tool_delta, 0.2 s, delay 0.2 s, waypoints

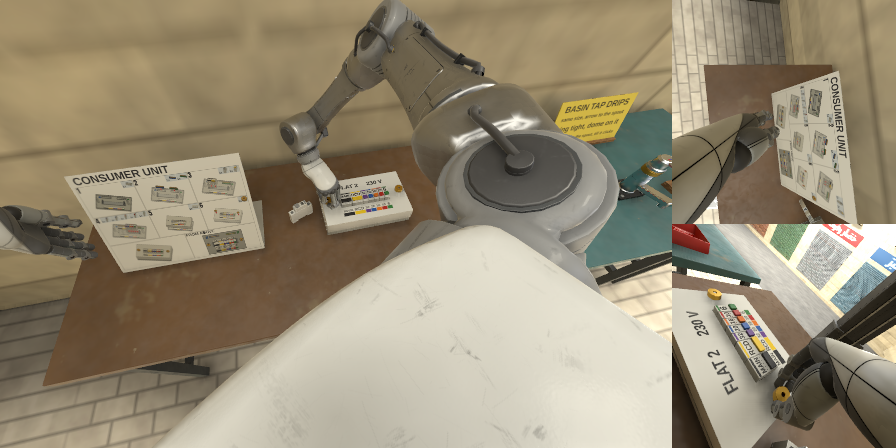R -23 680 511, 0 100 0, 62 0 -78, 17, tips 16 32 134, 25 64 134, 7 67 135, -12 47 60. L -448 405 283, 54 45 71, 53 -84 13, 40, tips 30 -104 101, 29 -155 104, 5 -166 111, -19 -156 105. Base. Head -43 58. Camera 759, 0 85 52, 100 0 0

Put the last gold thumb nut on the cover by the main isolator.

R499502501500499545485t497515496i499495499m500493497r500500500 L500500500500500501500t500500500i500500500m500501501r500500500 B500500501 E498500
